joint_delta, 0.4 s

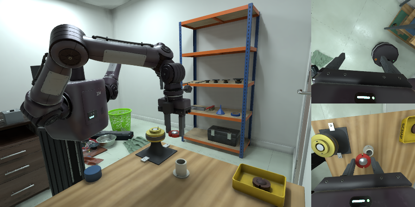R joints 135 14 -128 80 -74 46 -97, 547 -115 157, 1 0 -100, 90 -43 0, 47. L joints 2 146 -6 92 -84 55 91, 373 489 251, 0 0 -100, 0 -100 0, 110. Torso joints 557. Base. Camera 643 -669 385, -28 94 -21, 96 27 -5

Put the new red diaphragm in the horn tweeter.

R546489577622526506661494 L498501501499500501500500 T499 B500500500
